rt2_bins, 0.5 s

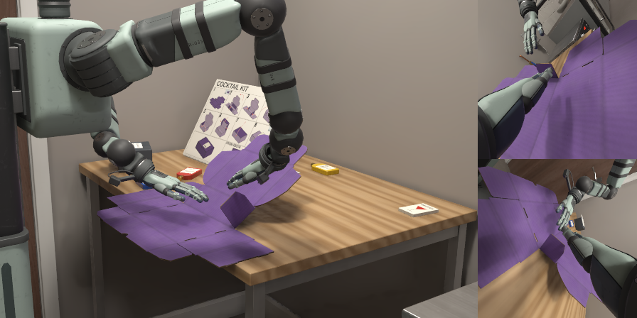R 431 -201 867, 28 13 -95, -22 97 7, 25, tips 47 87 62, 23 121 81, 4 129 86, -15 121 82. L 325 16 788, 17 -22 -96, -66 70 -28, 25, tips 47 -87 63, 22 -120 81, 3 -129 86, -15 -121 83. Base. Camera -357 -1296 1307, 54 81 -25, 83 -55 1

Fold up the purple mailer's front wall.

0 40 153 119 183 144 100 175 128 128 128 128 128 128 128 128 128 128 128 128 146 130 156 153 132 63 176 128 128 128 128 128 128 128 128 128 128 128 128 128 128 128
